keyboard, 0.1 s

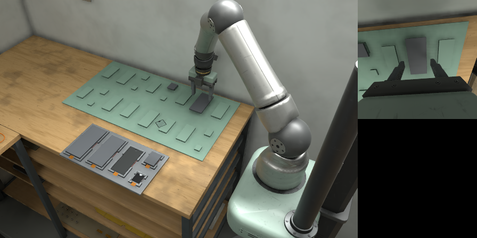R 86 927 1138, 0 100 0, 87 0 -49, 69. Base. Camera 990, -1 69 73, 100 1 0

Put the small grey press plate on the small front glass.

> f9
